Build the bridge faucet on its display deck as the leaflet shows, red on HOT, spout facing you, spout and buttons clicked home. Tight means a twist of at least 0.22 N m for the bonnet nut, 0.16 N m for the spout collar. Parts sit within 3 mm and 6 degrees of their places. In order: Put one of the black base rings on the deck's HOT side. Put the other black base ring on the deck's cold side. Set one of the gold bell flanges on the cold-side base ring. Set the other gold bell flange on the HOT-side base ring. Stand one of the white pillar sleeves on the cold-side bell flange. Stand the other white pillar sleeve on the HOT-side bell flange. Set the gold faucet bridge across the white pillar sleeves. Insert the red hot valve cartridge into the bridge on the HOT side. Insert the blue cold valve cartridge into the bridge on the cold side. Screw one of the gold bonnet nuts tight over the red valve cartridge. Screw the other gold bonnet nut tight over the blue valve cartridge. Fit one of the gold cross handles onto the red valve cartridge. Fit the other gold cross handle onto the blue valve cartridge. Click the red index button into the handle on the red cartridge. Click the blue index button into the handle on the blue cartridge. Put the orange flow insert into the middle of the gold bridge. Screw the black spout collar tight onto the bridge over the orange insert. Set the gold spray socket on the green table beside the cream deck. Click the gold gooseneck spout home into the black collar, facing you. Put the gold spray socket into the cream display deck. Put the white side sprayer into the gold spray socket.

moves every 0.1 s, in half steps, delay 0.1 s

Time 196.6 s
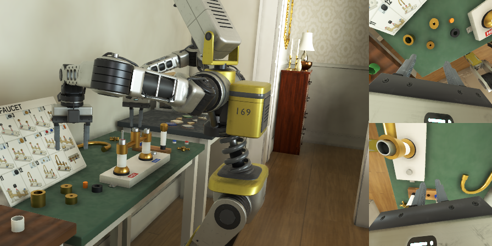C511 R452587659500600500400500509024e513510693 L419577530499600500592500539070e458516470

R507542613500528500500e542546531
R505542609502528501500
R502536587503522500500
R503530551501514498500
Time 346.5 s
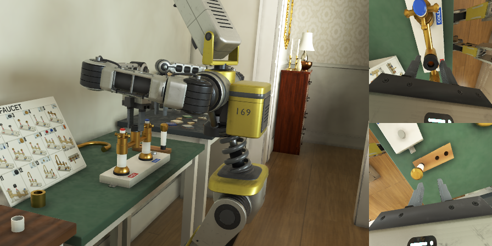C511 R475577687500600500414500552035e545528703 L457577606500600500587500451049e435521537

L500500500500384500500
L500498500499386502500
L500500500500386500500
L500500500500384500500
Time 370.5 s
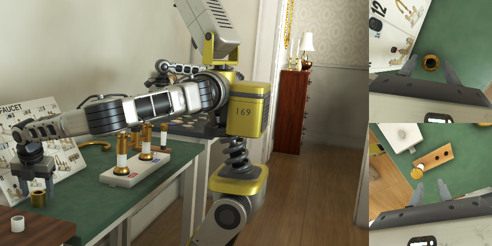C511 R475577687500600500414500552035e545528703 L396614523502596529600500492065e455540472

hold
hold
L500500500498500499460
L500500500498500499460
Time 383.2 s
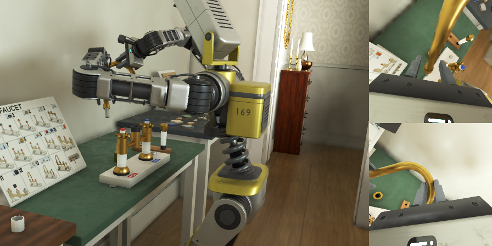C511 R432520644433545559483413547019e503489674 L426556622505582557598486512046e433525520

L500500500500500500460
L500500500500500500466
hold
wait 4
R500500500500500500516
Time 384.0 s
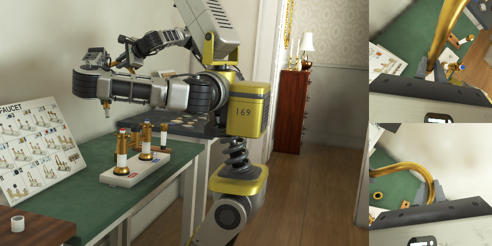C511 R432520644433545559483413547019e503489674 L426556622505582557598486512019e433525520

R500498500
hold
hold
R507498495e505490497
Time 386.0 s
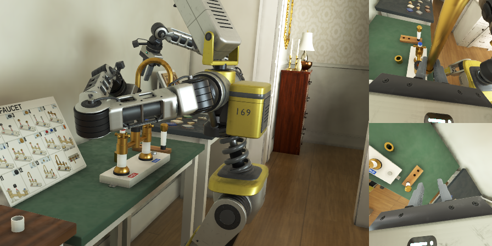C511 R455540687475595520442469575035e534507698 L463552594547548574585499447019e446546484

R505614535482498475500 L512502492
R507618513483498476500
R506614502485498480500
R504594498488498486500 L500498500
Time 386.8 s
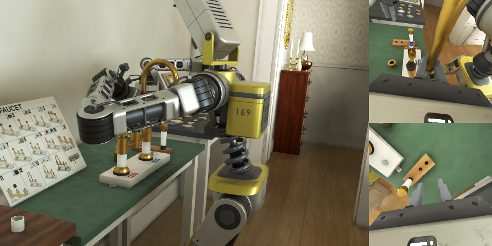C511 R457577693500600500435500576035e528519700 L466552592550546573582501443019e447546483

hold
hold
L496502512
L489504527
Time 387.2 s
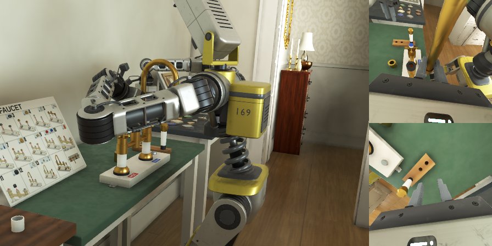C511 R457577693500600500435500576035e529519700 L466552593550546573582501443019e446547484

L477506548
L469510565e467506566
L471516561e474506558
L478520544e485510541
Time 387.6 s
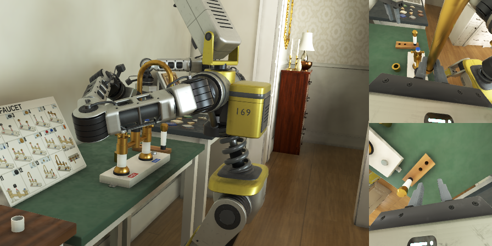C511 R457577693500600500435500576035e529519700 L460555605551546573582500443019e441548496

L488520521e495510519
R498498499 L498520506
L500514500
R500500500 L501512498
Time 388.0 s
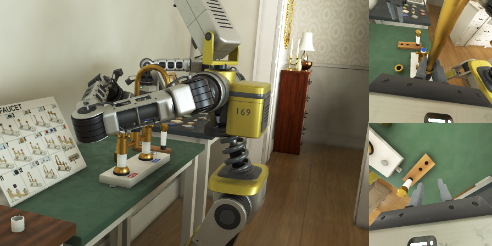C511 R456577693500600500435500576035e528519700 L459559608550546573582501443019e440550498

hold
hold
hold
L500512500501502498500
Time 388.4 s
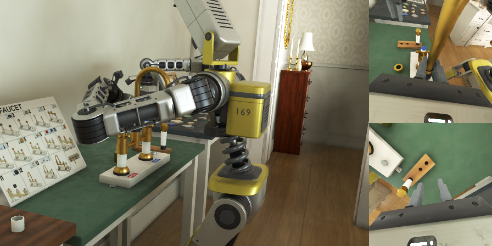C511 R456577693500600500435500576035e528519700 L459560608550546573582501443019e440551498

L500526500
L500532500
L500530500
L500528500
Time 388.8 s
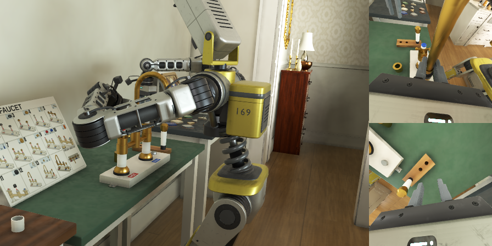C511 R457577693500600500435500576035e528519700 L459566608551545573582501443019e442554497

L500522500
L500524500
L500528500
L500530500
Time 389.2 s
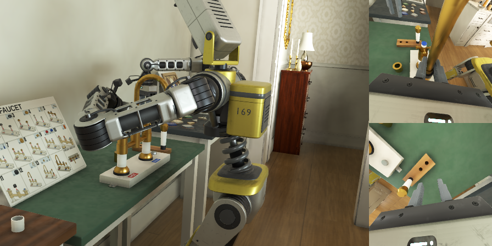C511 R457577693500600500435500576035e528519700 L459567608551543574582501443019e442555497

L502526501
L502518501
L502508501
L502506501
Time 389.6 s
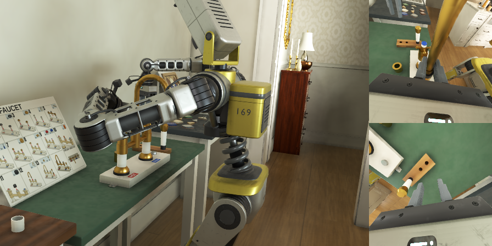C511 R457577693500600500435500576035e528519700 L459567608551543574582501443019e442555497

hold
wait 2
L500502500
L500500500
L500498500
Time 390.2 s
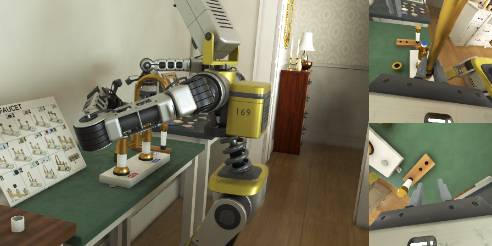C511 R457577693500600500435500576035e528519700 L459567608551544574582501443019e442555497

hold
hold
R495508483500500500529 L502498501499500502517
R488518464 L500498500
R476534434 L493492489
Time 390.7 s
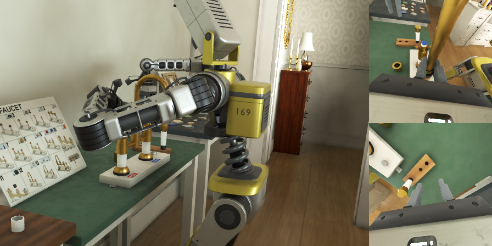C511 R456578691500600500435500576064e527519700 L459566608551544574582501442034e442555497

R467548407e447498483 L483488473497498500500
R463556390 L465478448493496502500
R461556386 L452476426489494504500
R461558386 L446494405472488509500
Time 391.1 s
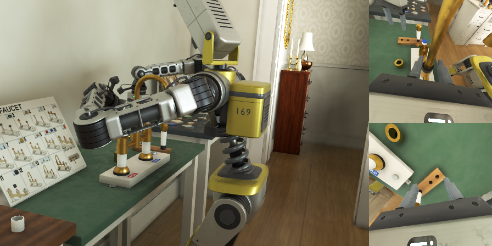C511 R448588671500600500435500576064e512520695 L453563600549548573583500444036e444550489

R459556388 L444516394456482513500
R461554389 L445526386448478517500
R465552400 L445528384447476519500
R475544429e448518456 L443528382444474519500e525456459
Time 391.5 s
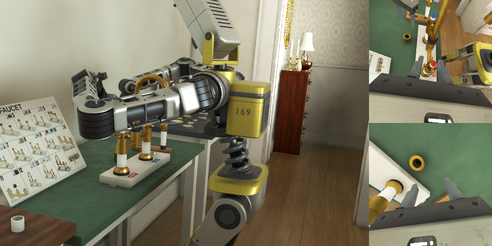C511 R440601647500600500435500576064e495525684 L441566576533573560590494458036e450540477

R486532463 L443528382444474519500
R494516488 L443526382444476519500
R500506497 L444526381445476517500
L446524385448476517500
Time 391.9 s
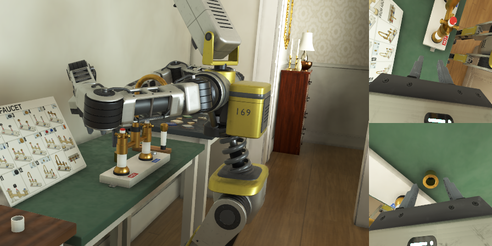C511 R437606639500600500435500576064e491527680 L429571551512595529597494479036e454534472

L453520396453478516500
L467520430467486512500
L482520462482494506500
L493514487492498501500
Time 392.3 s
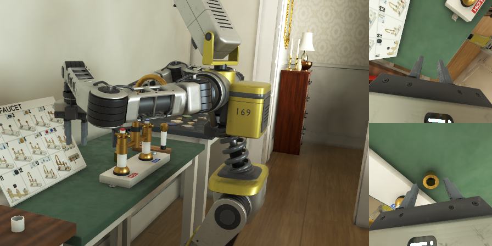C511 R437606639500600500435500576064e491527680 L420576532501600502600500493036e456533470

hold
hold
hold
R500518503
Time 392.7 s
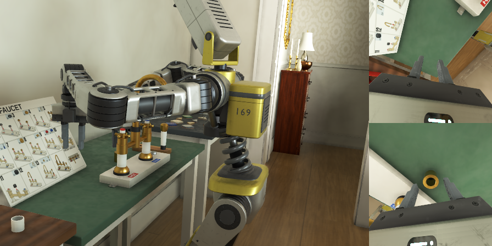C511 R437606639500600500435500576064e491527680 L420577531501600500600499494036e456534470

R502536504
R502542501
R500536500
R500522500
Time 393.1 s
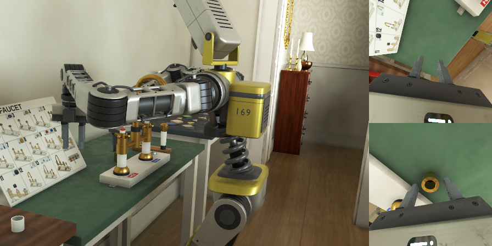C511 R437613640500600500435500576064e491531679 L420577531501600500600499494036e456534470

hold
hold
hold
R500500500500500500460
R500500500500500500460
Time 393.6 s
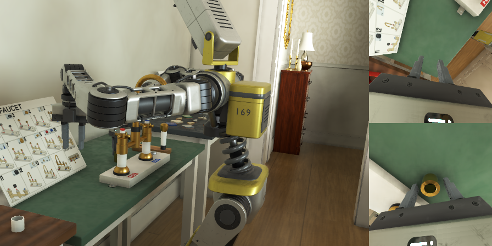C511 R437615640500600500435500576064e491532679 L420577531501600500600499494036e456534470

R500500500500500500460
R500500500500500500490
R500492500500500500490
R500478500500500500490
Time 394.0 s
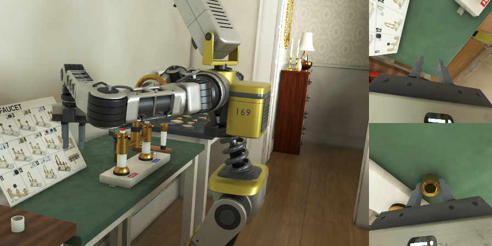C511 R437615640500600500435500576041e491532679 L420577531501600500600499494036e456534470

R503454503
R509424505
R529412515
R553416530
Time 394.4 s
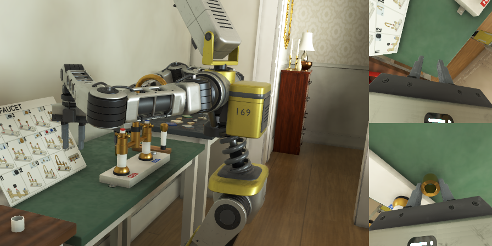C511 R439603640499600500435499576041e495524683 L420577531501600500600499494036e456534470

R576436543e574460552
R591458550e589474556
R594490550e588496550
R582522545e578512540
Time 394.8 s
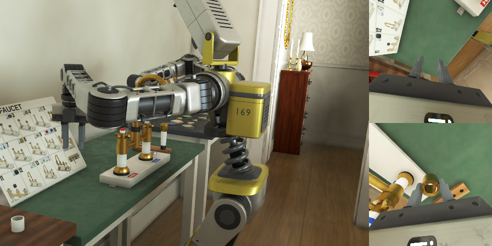C511 R456591650499600500435499576041e513519695 L420577531501600500600499494036e456533470

R556538532e554516525 L500502500
R527538514
R507526503
R502512501
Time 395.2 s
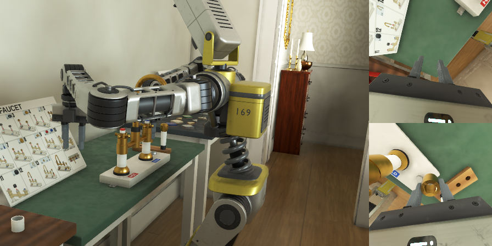C511 R466598655500600500435500576041e520522698 L420577531501600500600499494036e456534470

R500502500
hold
hold
R510504488
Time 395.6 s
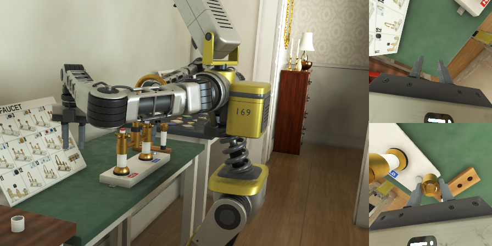C511 R466599655500600500435500576041e520522698 L420577531501600500600499494036e456534470

R523510475
R529520467
R529526467
R519526479
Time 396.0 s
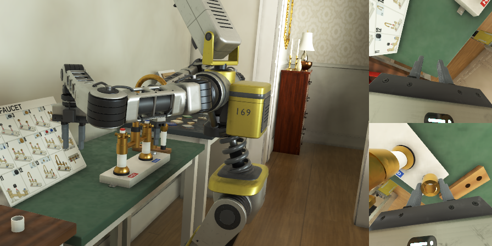C511 R471603649500600500435499576041e519524698 L420577531501600500600499494036e456534470

R506524492
R500520500
R500514500
R500506500
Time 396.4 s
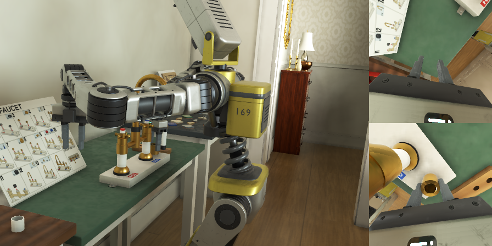C511 R472608648500600500435500576041e518526698 L420577531501600500600499494036e456534470

hold
hold
R500500500500500500517
hold
hold
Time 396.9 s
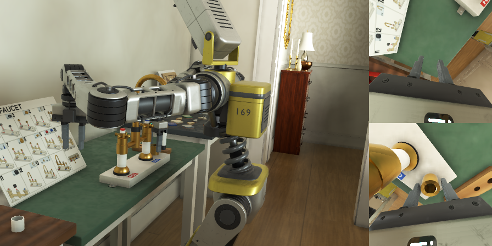C511 R472608648500600500435500576058e518526698 L420577531501600500600499494036e456534470

hold
R500490500
R500472500500498500500
R501444511500494500500
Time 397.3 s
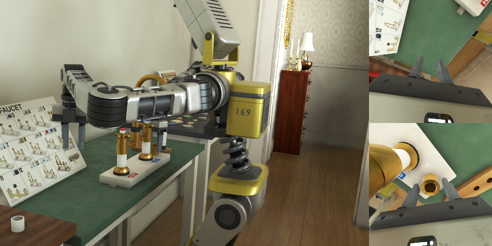C511 R472605648500600500435500576058e518525698 L420577531501600500600499494036e456534470

R507414529500490500500e545462511
R515404555500484500500
R523414586500478500500
R528430605500476497500
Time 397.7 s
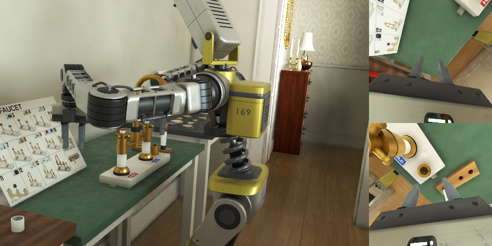C511 R475586659499600500427499568058e534520701 L420577531501600500600499494036e456534470

R529440608500476497500
R523468586501480498500
R514506550501490498500
R505524522501496498500
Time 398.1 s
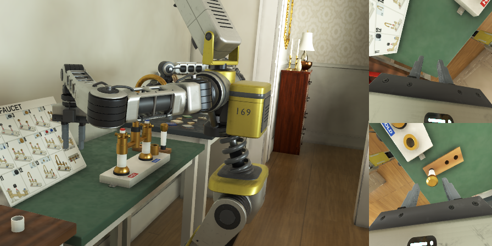C511 R480579677500600500418500557058e548523702 L420577531501600500600499494036e456534470

hold
R500506500
hold
hold
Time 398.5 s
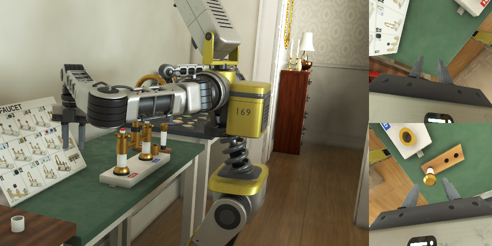C511 R480582678500600500418500557058e548523703 L420577531501600500600499494036e456534470

hold
R502520501
R503540500
R503546500
R500540500
